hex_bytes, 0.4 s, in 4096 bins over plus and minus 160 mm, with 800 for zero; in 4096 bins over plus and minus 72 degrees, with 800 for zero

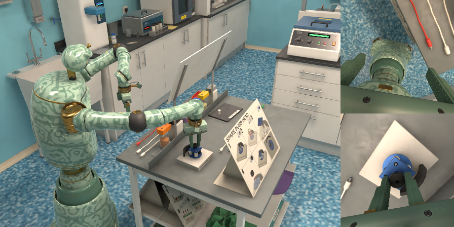R 86 931 1322, 0 100 0, -97 0 -26, 27. L -274 860 1563, 0 100 0, 26 0 -97, 110. Base. Camera 1030, -2 49 87, 100 4 0

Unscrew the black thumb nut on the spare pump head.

80C7FE7FE7F97FD28DCDD800800800800800800000800800800
